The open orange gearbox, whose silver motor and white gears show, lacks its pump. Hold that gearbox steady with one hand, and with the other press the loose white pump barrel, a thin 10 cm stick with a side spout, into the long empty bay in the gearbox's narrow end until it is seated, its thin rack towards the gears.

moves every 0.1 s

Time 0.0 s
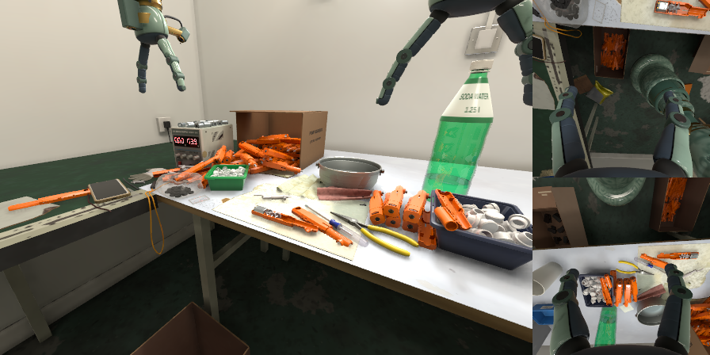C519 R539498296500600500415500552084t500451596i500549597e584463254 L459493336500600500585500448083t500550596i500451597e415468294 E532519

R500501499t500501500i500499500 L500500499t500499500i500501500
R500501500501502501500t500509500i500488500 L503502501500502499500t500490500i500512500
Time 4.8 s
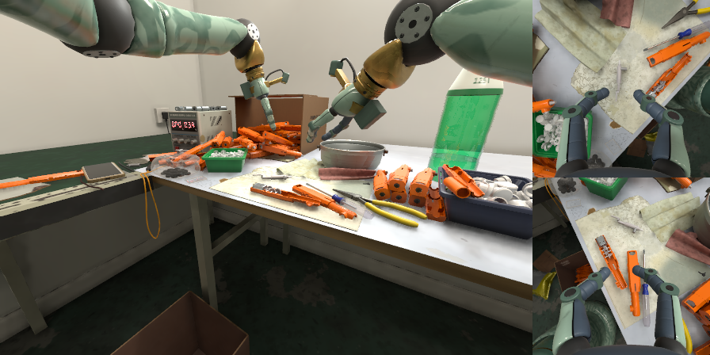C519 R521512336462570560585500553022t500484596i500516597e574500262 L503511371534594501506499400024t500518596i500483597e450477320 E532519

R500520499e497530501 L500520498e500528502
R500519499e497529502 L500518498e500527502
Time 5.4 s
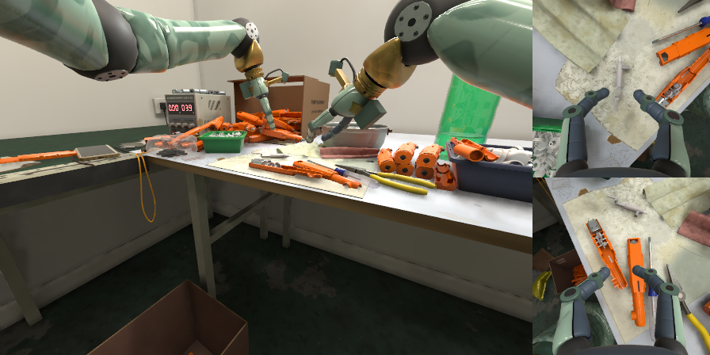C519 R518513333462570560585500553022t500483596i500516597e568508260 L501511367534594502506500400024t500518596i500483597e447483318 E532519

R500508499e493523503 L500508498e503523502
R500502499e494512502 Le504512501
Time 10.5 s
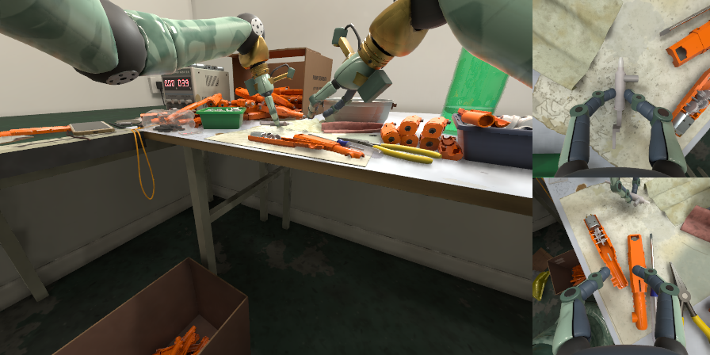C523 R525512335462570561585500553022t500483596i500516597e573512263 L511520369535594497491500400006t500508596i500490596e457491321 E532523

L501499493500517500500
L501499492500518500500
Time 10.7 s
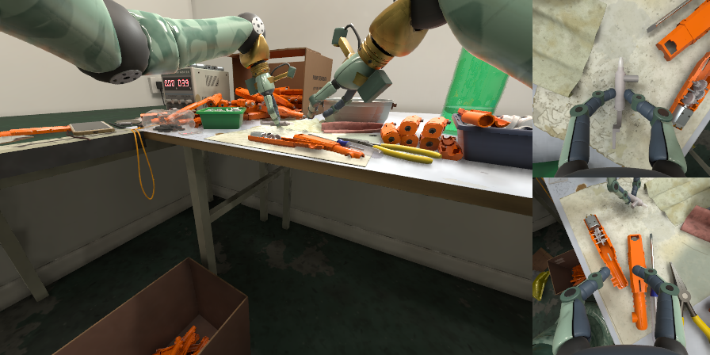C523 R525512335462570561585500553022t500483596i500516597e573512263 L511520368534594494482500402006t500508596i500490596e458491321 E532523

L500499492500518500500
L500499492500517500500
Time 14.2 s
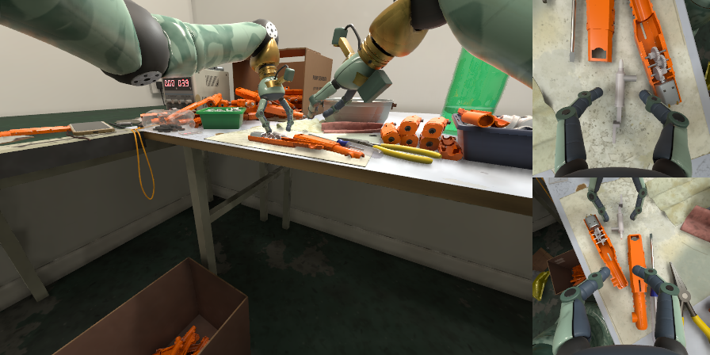C523 R525512335462570561585500553022t500483596i500516597e573512263 L511521358521593469416501446036t500524596i500476597e464491322 E532523

L494487497493494493500e492495500
L491493495491492492500
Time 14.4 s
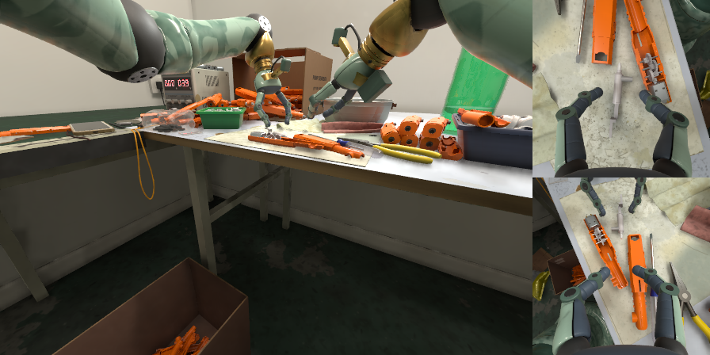C523 R525512335462570561585500553022t500483596i500516597e573512263 L510518357527590465418502443036t500524596i500476597e462490322 E532523

R499500501 L488498493490490491500
R497500504 L487501493490489490500
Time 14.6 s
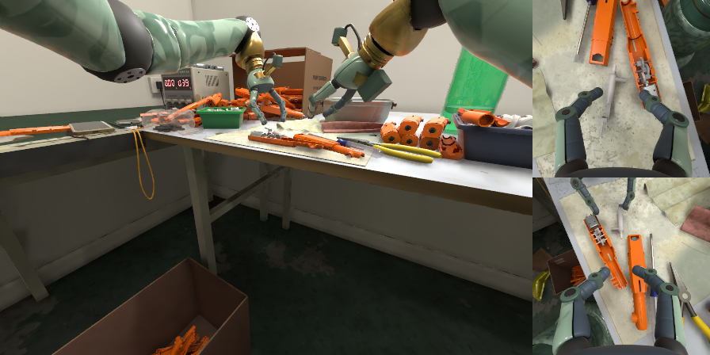C523 R525512335462570561585500553022t500483596i500516597e573512263 L508517357533586462422503438036t500524596i500476597e458491321 E532523

R494501509 L487501493489490489500
R490501515 L487501493489490489500
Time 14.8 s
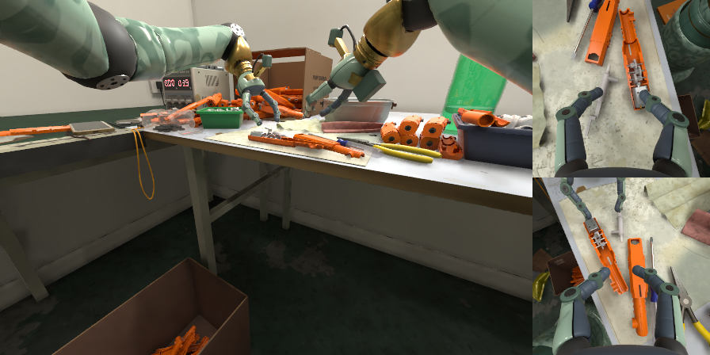C523 R524512337462570561585500553022t500483596i500516597e571511264 L505517355545578457428503430036t500524596i500476597e454493319 E532523

R488500519 L487501493489490490500
R487500522 L487501493490490490500
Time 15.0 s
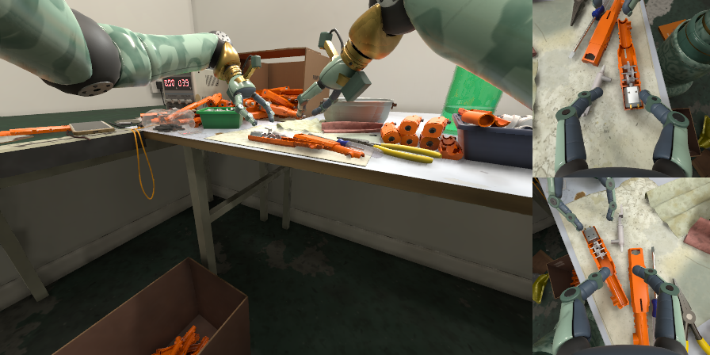C523 R521512342462570561585500553022t500483596i500516597e568509267 L502517354555570455434503425036t500524596i500476597e449495318 E532523

R487501522 L490505493491491491500
R487501521 L494512495492493493500
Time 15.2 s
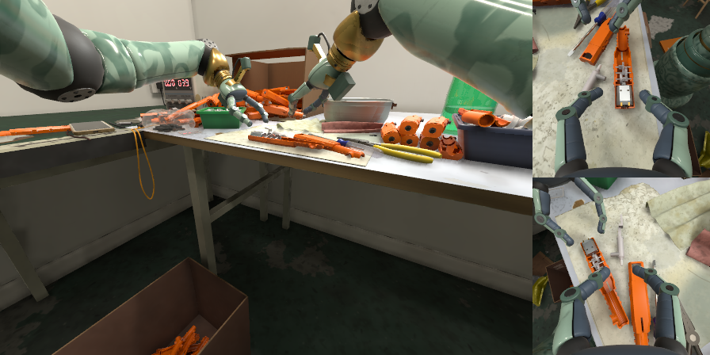C523 R519512347462570561585500553022t500483596i500516597e564507270 L500517352563563454440501420036t500524596i500476597e445496315 E532523

R490500517 L497516498495495495500
R493500511 L499516499498497498500
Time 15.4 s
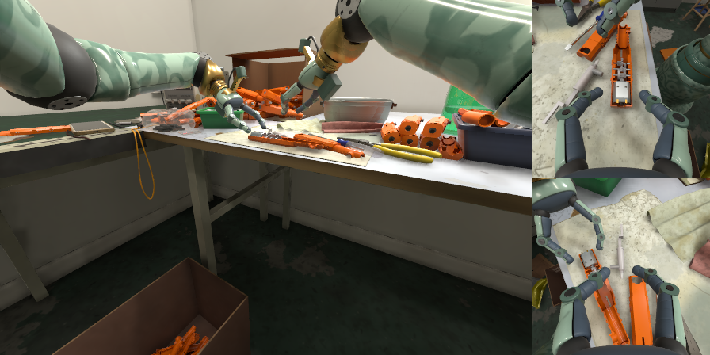C523 R516512351462570561585500553022t500483596i500516597e560504272 L499521352567558454443500418036t500524596i500476597e444498314 E532523

R496500505 L500511498
L501505498500500500500
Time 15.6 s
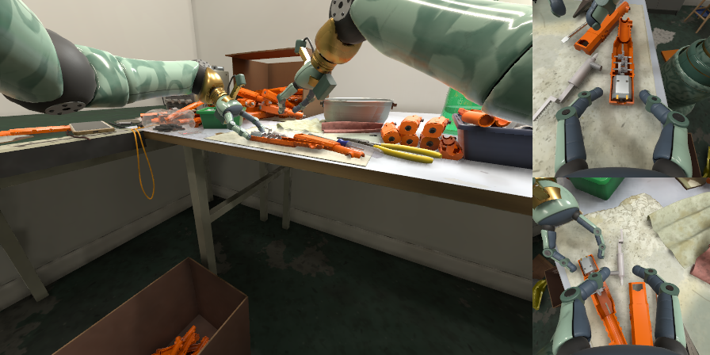C523 R515512352462570561585500553022t500483596i500516597e558503273 L499523352568558454444500417036t500524596i500476597e444499314 E532523

R500500499
L500500499
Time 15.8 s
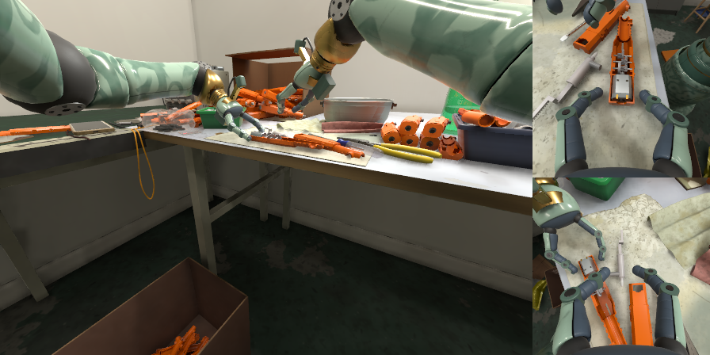C523 R515512353462570561585500553022t500483596i500516597e558503273 L499524352568558454444500417036t500524596i500476597e444499314 E532523

hold
hold
R499504502500498500500 Lt500495500i500505500
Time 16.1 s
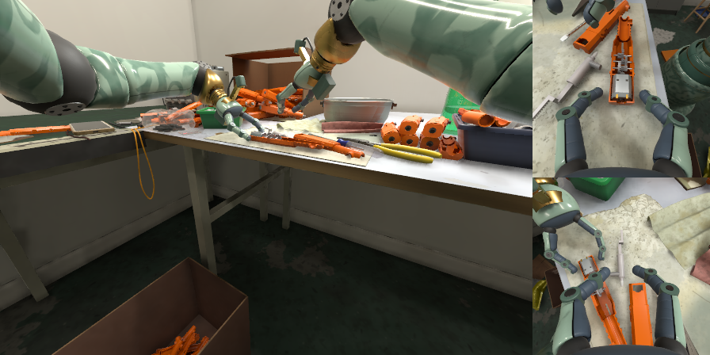C523 R515512353462570561585500553022t500483596i500516597e558503273 L499524352568558454444500417036t500524596i500476597e444499314 E532523

R498508504499496499500
R496512507498493498500 Lt500495500i500505500
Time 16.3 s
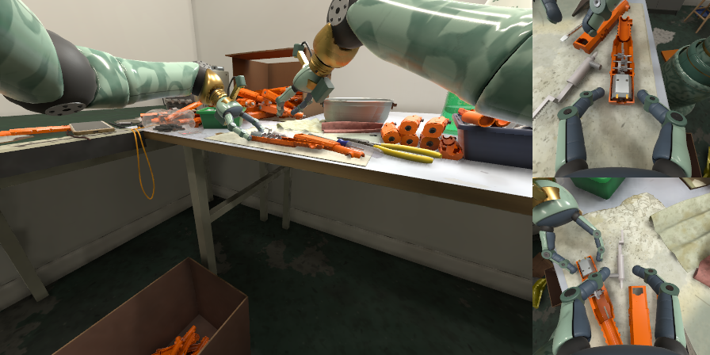C523 R515514354461570559583500556022t500483596i500516597e557502274 L499524352568558454444500417030t500521596i500479597e444499314 E532523

R494515510497492498500 Lt500495500i500505500
R494518509497493498500 Lt500495500i500506500
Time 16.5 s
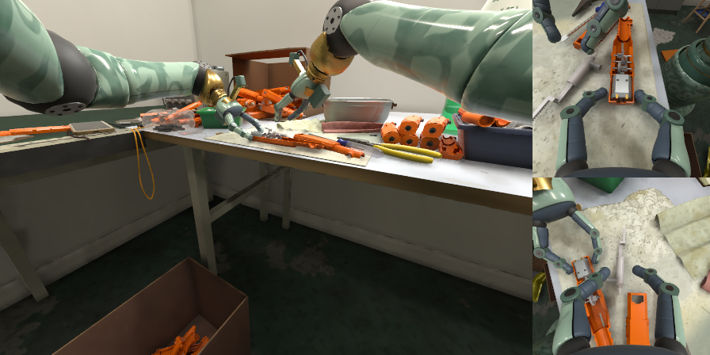C523 R513517356458572555579500561022t500483596i500516597e553500275 L499524352568558454444500417026t500518596i500482597e444499314 E532523

R496519506498495499500 Lt500495500
R498515503 Lt500497499i500505498
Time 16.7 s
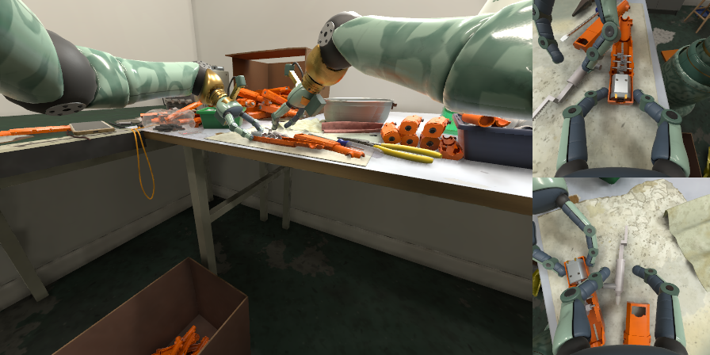C523 R512521358457574552577500564022t500483596i500516597e550499276 L499524352568558454444500417023t500517597i500483597e444499314 E532523

R499511501 Lt500493497i500512495
R500506499 Lt500488495i500519492
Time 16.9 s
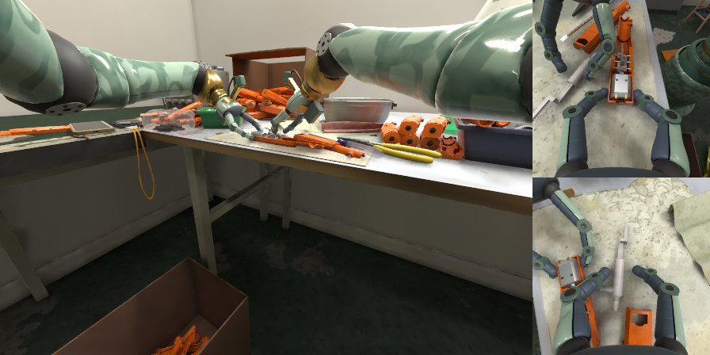C523 R512523359457574552577500564022t500483596i500516597e549499276 L499524352568558454444500417022t500517596i500483597e444499314 E532523

Lt500487495i500519492
Li500518493
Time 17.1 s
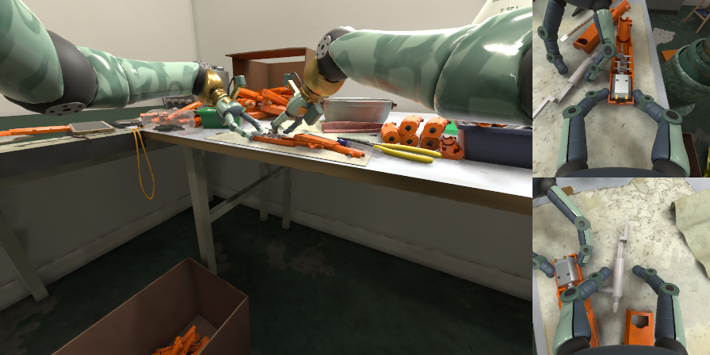C523 R512524358457574552577500564022t500483596i500516597e549499276 L499524352568558454444500417021t500516596i500484596e444499314 E532523

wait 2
Rt500505500i500495500
hold
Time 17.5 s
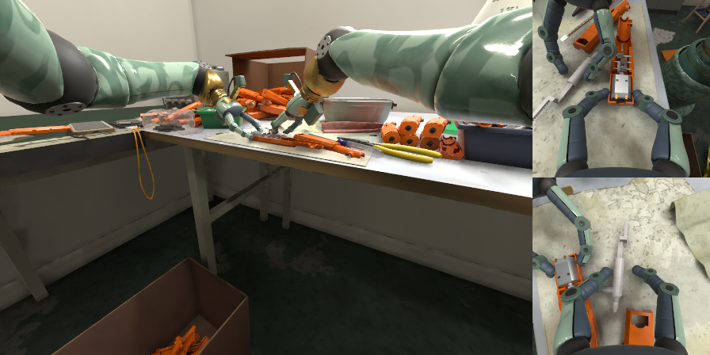C523 R512524358457574552577500564019t500486596i500515597e549499276 L499524352568558454444500417021t500516596i500484596e444499314 E532523

Ri500494500
R500500499t500505500i500494499
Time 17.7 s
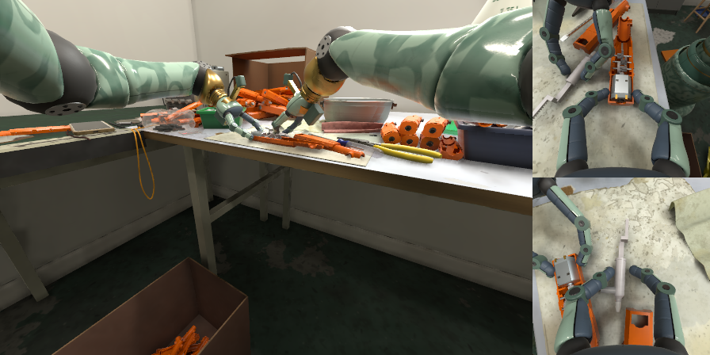C523 R512524359457574552577500564014t500488596i500512597e549499276 L499524352568558454444500417021t500516596i500484596e444499314 E532523

Ri500494499
Rt500505500i500494500
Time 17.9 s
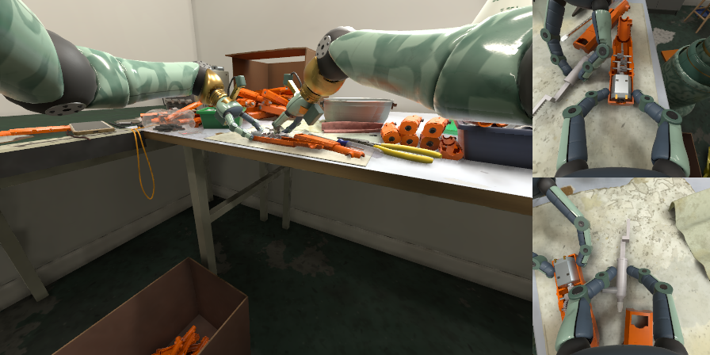C523 R512524359457574552577500564009t500491596i500510597e549499276 L499524352568558454444500417021t500516596i500484596e444499314 E532523

Rt500501500i500499500
Rt500505498i500493497
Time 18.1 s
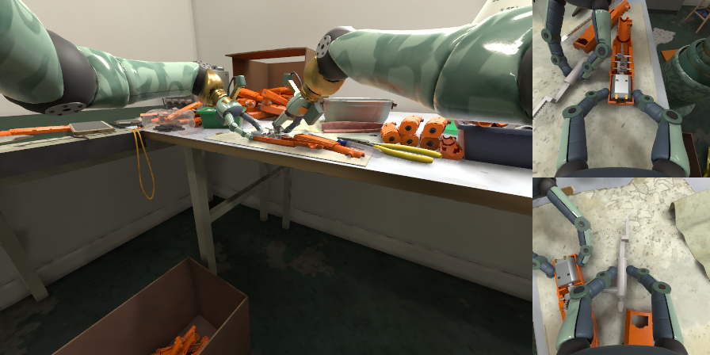C523 R512524359457574552577500564008t500491597i500510597e549499276 L499524352568558454444500417021t500516596i500484596e444499314 E532523

Rt500509495i500487493
Rt500511494i500483491
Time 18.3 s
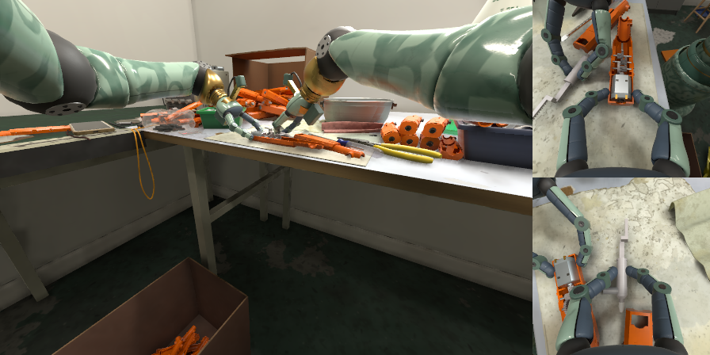C523 R512524359457574552577500564006t500492596i500509596e549499276 L499524352568558454444500417021t500516596i500484596e444499314 E532523

Rt500507497i500489495
Rt500503499i500494498
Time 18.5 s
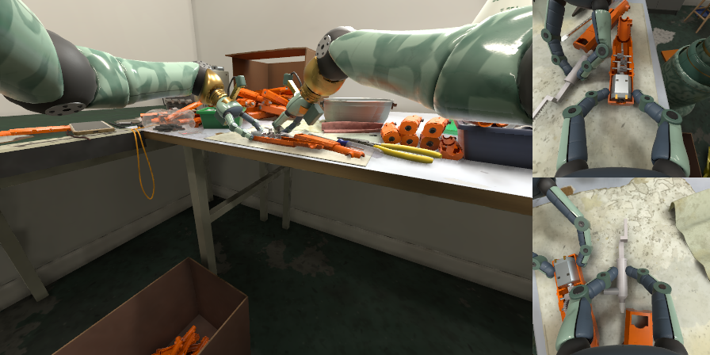C523 R512524359457574552577500564006t500492596i500509596e548499276 L499524352568558454444500417021t500516596i500484596e444499314 E532523

hold
hold
Rt500504498
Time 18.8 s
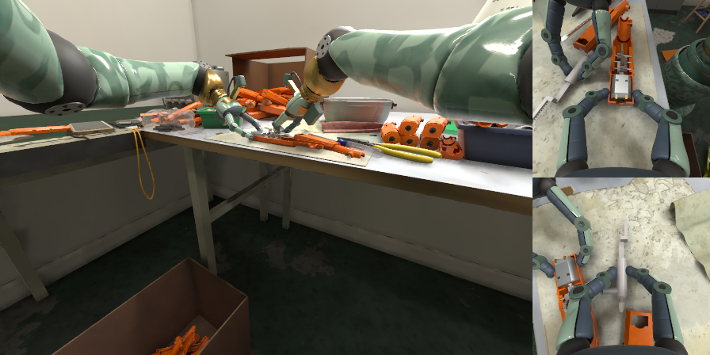C523 R512524359457574552577500564007t500491596i500509597e548499276 L499524352568558454444500417021t500516596i500484596e444499314 E532523

hold
hold
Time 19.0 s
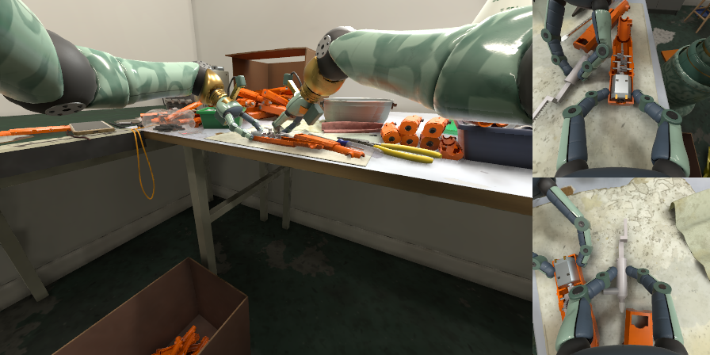C523 R512524359457574552577500564007t500491596i500509597e548499276 L499524352568558454444500417021t500516596i500484596e444499314 E532523

hold
R500492498
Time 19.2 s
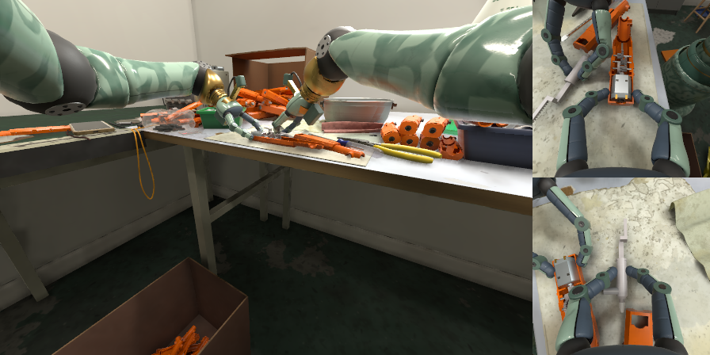C523 R512523359457574552577500564007t500491596i500509597e548499276 L499524352568558454444500417021t500516596i500484596e444499314 E532523

R501484497500499500500
R504483490500496500500
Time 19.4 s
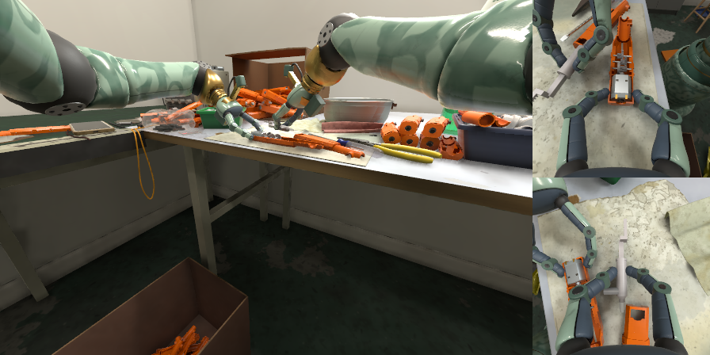C523 R512520358456574551576500565007t500491596i500509597e549498276 L499524352568558454444500417021t500516596i500484596e444499314 E532523

R508487482500492500500
R512492475500489500500e527511492
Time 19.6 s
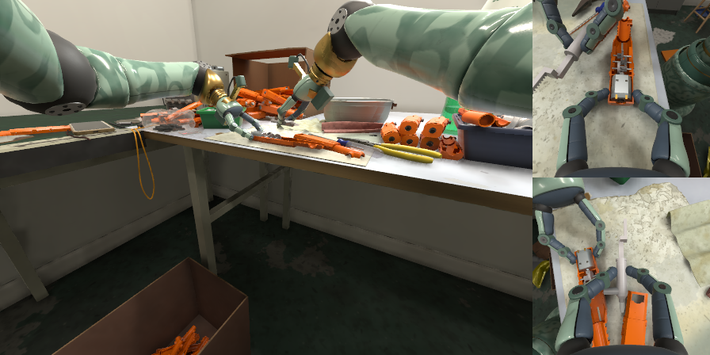C523 R514517355454574549573500569007t500491596i500509597e553499275 L499524352568558454444500417021t500516596i500484596e444499314 E532523

R513497470500487500500
R514501468500487500500
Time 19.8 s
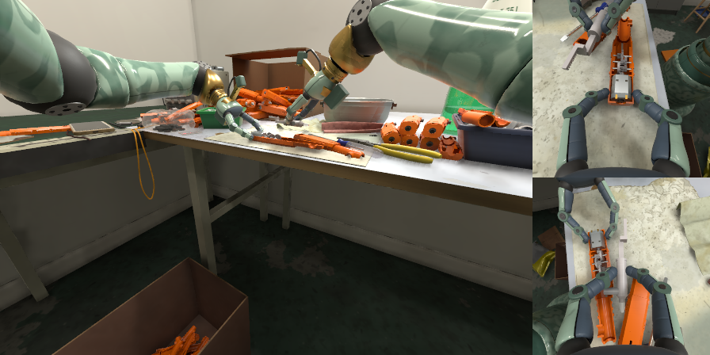C523 R517516347448574543564500577007t500491596i500509597e560503273 L499524352568558454444500417021t500516596i500484596e444499314 E532523

R514502469500487500500
R511504474500489500500
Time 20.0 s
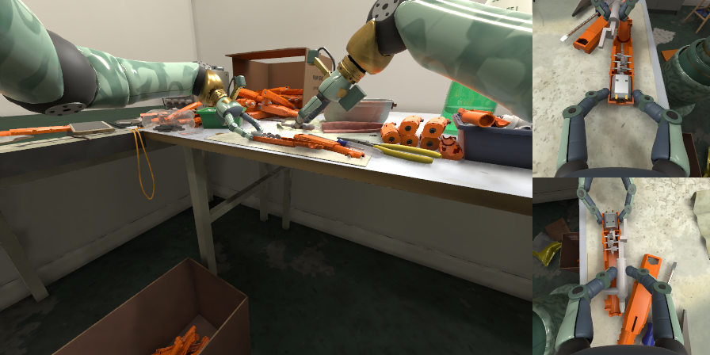C523 R519517342445574539558500582007t500491596i500509597e565506270 L499524352568558454444500417021t500516596i500484596e444499314 E532523

R508505480500492500500
R504503489500495500500
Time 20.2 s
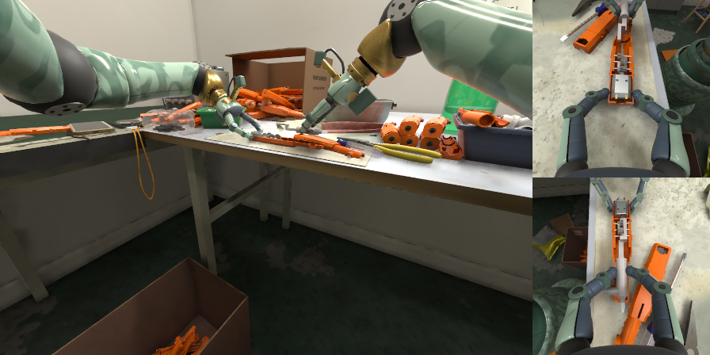C523 R521518337443574535553500585007t500491596i500509597e568508267 L499524352568558454444500417021t500516596i500484596e444499314 E532523

hold
R501501499
hold
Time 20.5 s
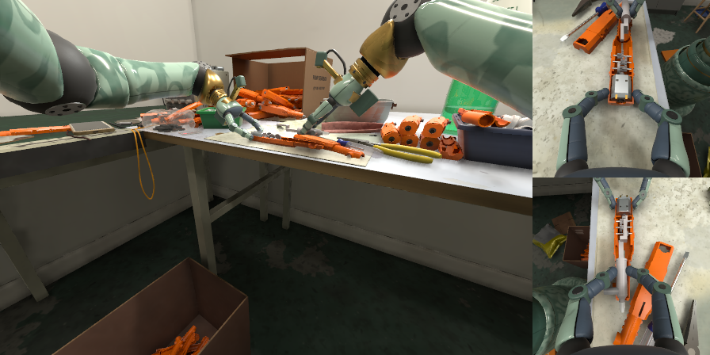C523 R521518337442574534551500586007t500491596i500509597e568509267 L499524352568558454444500417021t500516596i500484596e444499314 E532523

hold
R500500499
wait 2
R500501499499501499500
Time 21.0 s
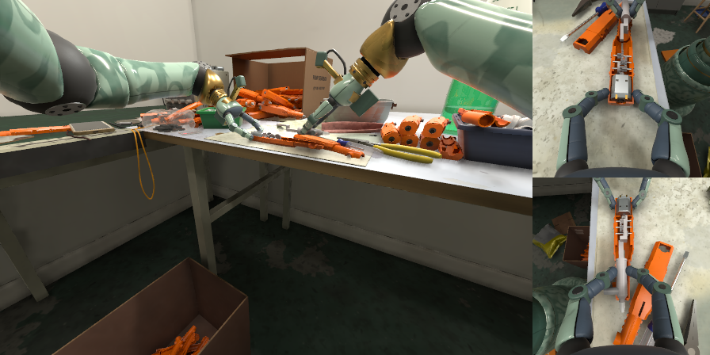C523 R521518337442574534551500586007t500491596i500509597e568509267 L499524352568558454444500417021t500516596i500484596e444499314 E532523

R500501500499502498500
R499502500498502496500
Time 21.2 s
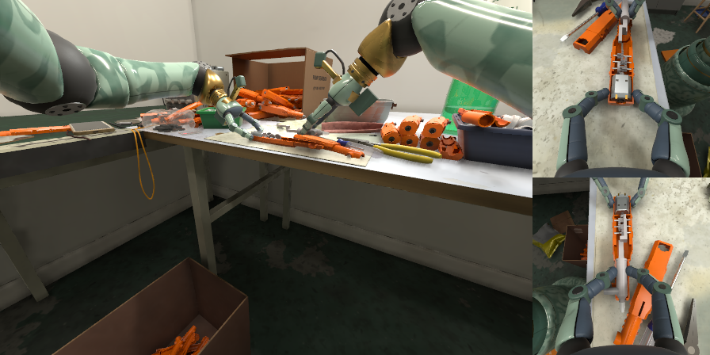C523 R521518337444575534552500585007t500491596i500509597e568508267 L499524352568558454444500417021t500516596i500484596e444499314 E532523

R499503500497503495500
R499504500497503496500
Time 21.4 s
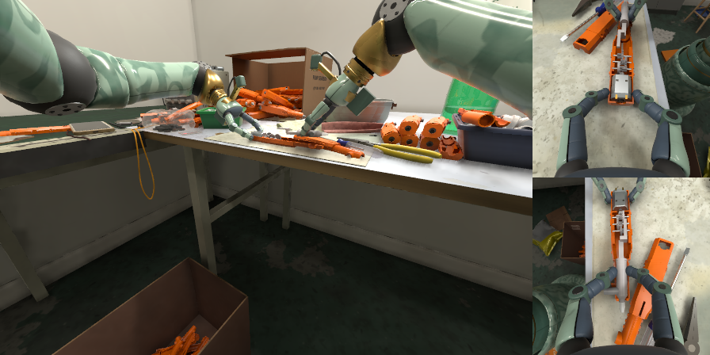C523 R521519337447578534554500584007t500491596i500509597e567507268 L499524352568558454444500417021t500516596i500484596e444499314 E532523

R499505499498502497500
R500505499499501498500
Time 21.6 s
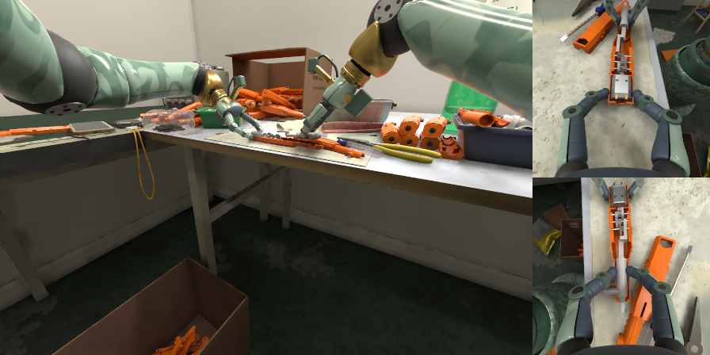C523 R521520337450580533556500583007t500491596i500509597e567507269 L499524352568558454444500417021t500516596i500484596e444499314 E532523

R500504499
hold
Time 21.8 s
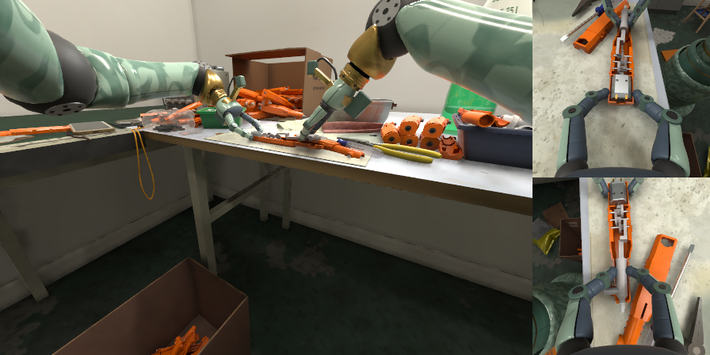C523 R521521337450580533556500583007t500491596i500509597e567507269 L499524352568558454444500417021t500516596i500484596e444499314 E532523

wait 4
Rt500502499i500496498
Rt500499500i500499500
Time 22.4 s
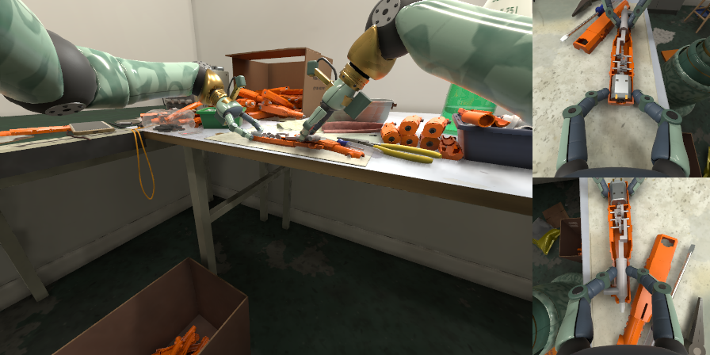C523 R521521337450580533556501583007t500491596i500509597e567507269 L499524352568558454444500417021t500516596i500484596e444499314 E532523

Rt500498500i500502500
Rt500498500i500503500
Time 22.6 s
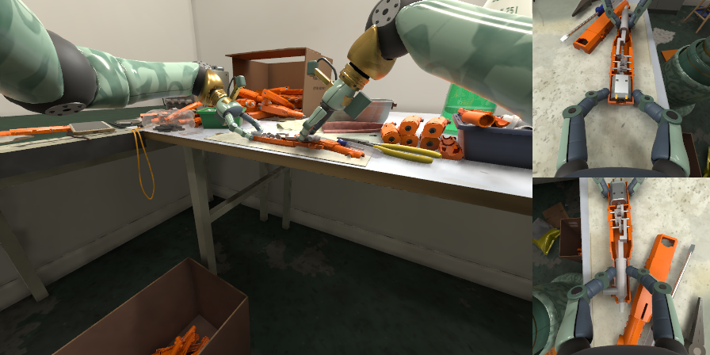C523 R521521337450580533556500583009t500490596i500509597e567507269 L499524352568558454444500417021t500516596i500484596e444499314 E532523

hold
hold
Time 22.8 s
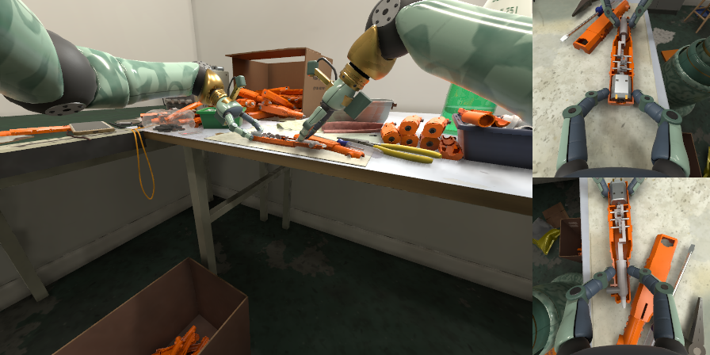C523 R521521337450580533556500583012t500489596i500511597e567507269 L499524352568558454444500417021t500516596i500484596e444499314 E532523

Rt500499500
R500499499
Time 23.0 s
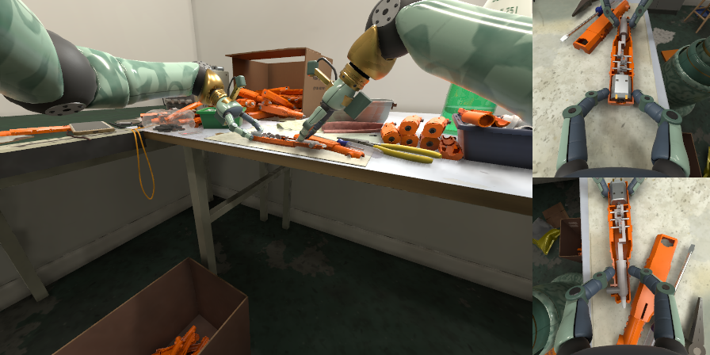C523 R521521337450580533556500583013t500488596i500512597e567507269 L499524352568558454444500417021t500516596i500484596e444499314 E532523

R500498499
R500497499
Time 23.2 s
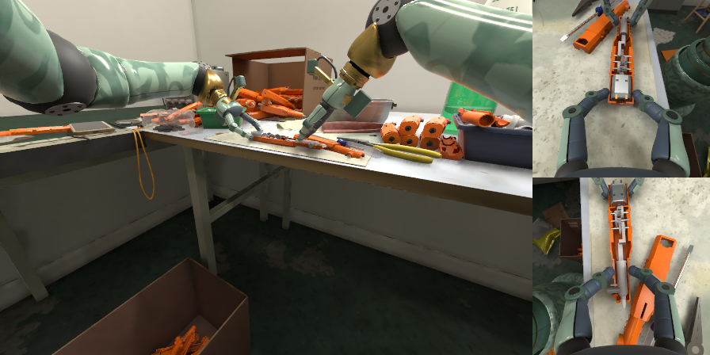C523 R521520337450580533556500583014t500488596i500512597e567507269 L499524352568558454444500417021t500516596i500484596e444499314 E532523

R500497499
R501498499
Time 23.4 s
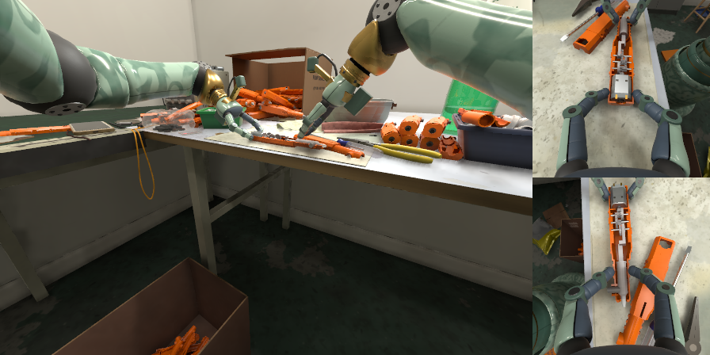C523 R521520337450580533556500583014t500488596i500512597e567506269 L499524352568558454444500417021t500516596i500484596e444499314 E532523

R501499499
hold
R500500498
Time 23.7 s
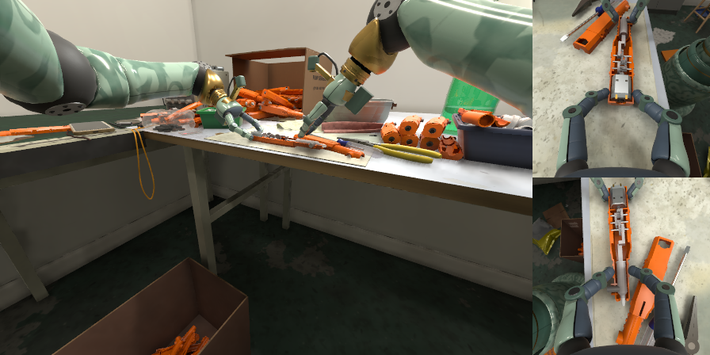C523 R521519337450580533556500583014t500488596i500512597e567506269 L499524352568558454444500417021t500516596i500484596e444499314 E532523

hold
R500500499
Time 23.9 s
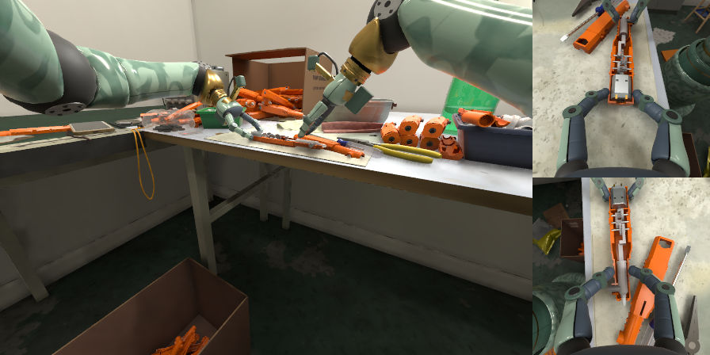C523 R521519337450580533556501583014t500488596i500512597e567506269 L499524352568558454444500417021t500516596i500484596e444499314 E532523

hold
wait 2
R498501497
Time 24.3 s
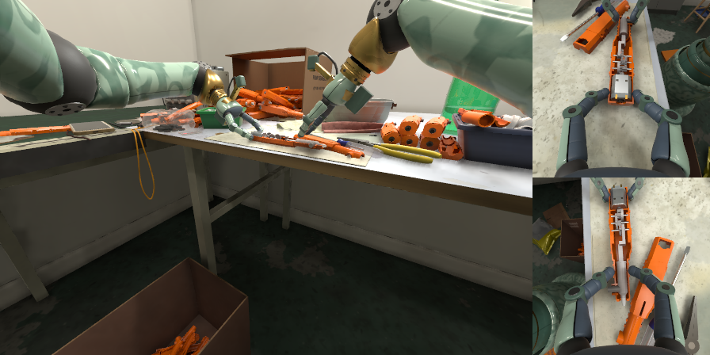C523 R521519337450580533556500583014t500488596i500512597e567506269 L499524352568558454444500417021t500516596i500484596e444499314 E532523

R495501495
R494500494
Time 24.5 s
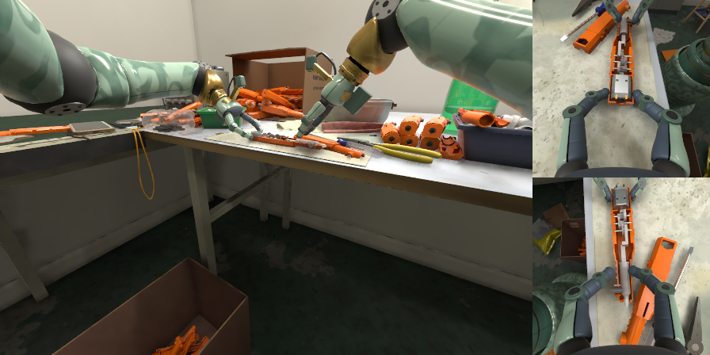C523 R520519336450580533556501583014t500488596i500512597e567507269 L499524352568558454444500417021t500516596i500484596e444499314 E532523

R494500494
R497502496
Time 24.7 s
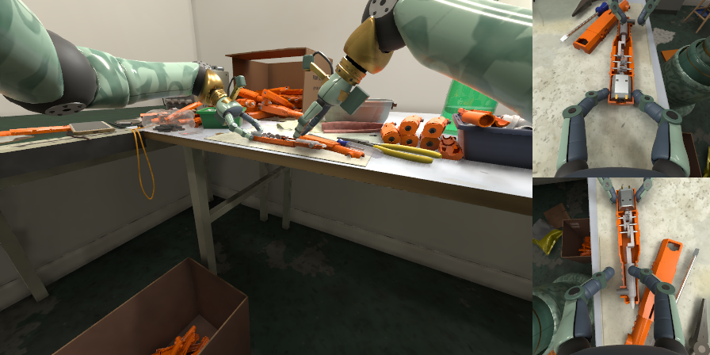C523 R518519335450580533556501583014t500488596i500512597e566507269 L499524352568558454444500417021t500516596i500484596e444499314 E532523

R499503498
R500503499
